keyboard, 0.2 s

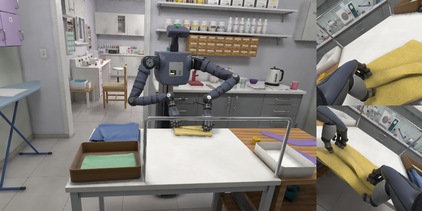R 166 587 1366, 15 99 -7, 15 -9 -99, 34, tips 15 22 124, 21 72 125, 4 71 125, -13 72 122, -28 74 109. L 354 585 1317, -13 99 -6, -8 5 100, 34, tips 15 -22 124, 21 -71 125, 4 -71 125, -12 -72 122, -27 -73 109. Base. Camera 614, 1 31 95, 100 -4 0

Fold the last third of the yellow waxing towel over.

R> middle 0 1 1
